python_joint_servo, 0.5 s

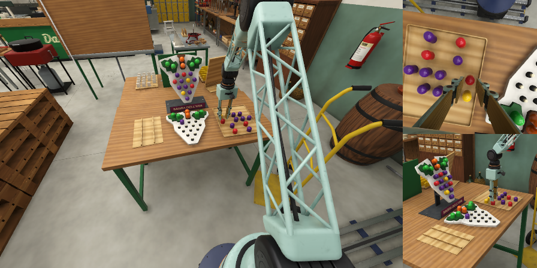R joints 12 52 86 0 42 -11, 902 -181 891, 0 0 -100, 0 100 0, 40. Torso joints 158. Camera 59 191 1591, 69 -17 -70, -23 -97 0
arm.servo_j([0.205, 0.913, 1.495, -0.001, 0.734, -0.200])
arm.gripper.move(0.040)
torso.move(0.158)

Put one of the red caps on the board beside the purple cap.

arm.servo_j([0.205, 0.939, 1.497, -0.002, 0.704, -0.198])
